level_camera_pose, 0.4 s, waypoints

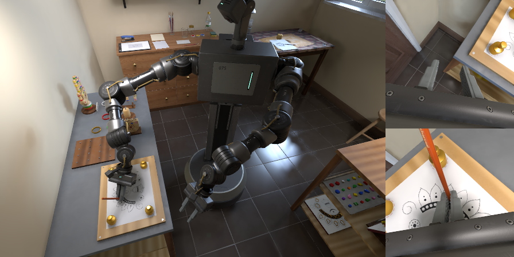R -319 846 407, -17 76 -62, -97 0 26, 5. L -13 783 311, -47 80 -37, -62 0 79, 42. Base. Camera 883, 1 70 71, 100 -1 0
R420711352483576438403500526005 L497696328453580463438500579042 B500500500

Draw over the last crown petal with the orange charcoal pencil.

R411712348484576438403500526000
